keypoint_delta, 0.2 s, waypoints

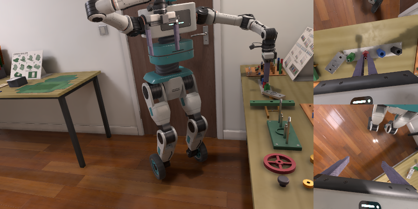R 14 188 1109, 0 100 0, 91 0 42, 128. L 592 467 1297, 0 100 0, 29 0 96, 12. Base. Camera 1264, -5 39 92, 99 13 0

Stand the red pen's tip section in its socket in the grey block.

L500500500503500510497500490 B500500500
